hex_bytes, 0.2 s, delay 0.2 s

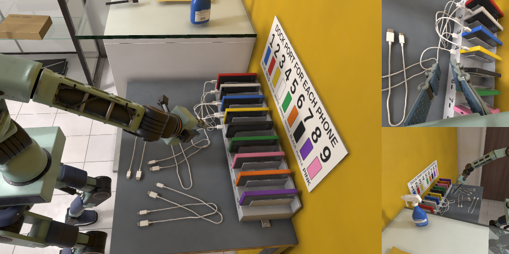R 51 675 516, 44 74 51, 64 -66 40, 25. Base. Camera 802, 3 79 61, 100 -4 0

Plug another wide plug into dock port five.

7EA7277D78E3712A7AD18800800800
